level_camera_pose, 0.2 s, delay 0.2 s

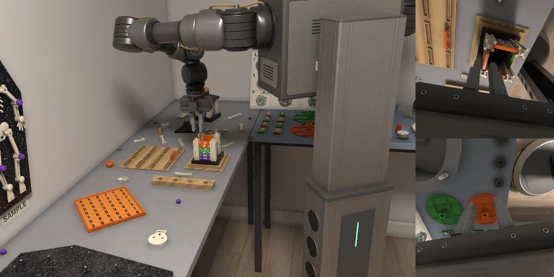R 551 465 1661, -1 100 0, -4 0 -100, 34. L -63 516 1416, 0 100 1, 97 0 -26, 16. Base. Camera 655, -2 37 93, 100 5 0
R638616665499600500496500400034 L484629604500600501597500474016 B500500500

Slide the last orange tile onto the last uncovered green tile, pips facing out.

L470634608500600500597500474016
